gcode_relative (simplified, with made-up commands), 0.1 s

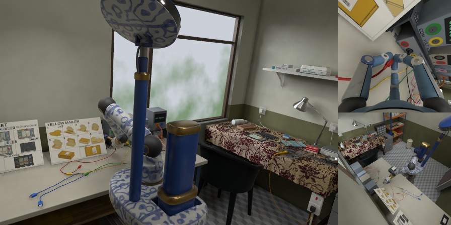R 673 -117 80, 80 -21 -56, 6 -91 42, 4, tips 0 -13 146, 3 2 142, -11 6 145. Base. Camera -876 666 818, 75 -61 -26, -61 -79 9

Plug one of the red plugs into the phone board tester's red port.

G91 G1 X2.2 Y-16.1 Z-6.1 A0.2 B0.6 C3.5 S0.0
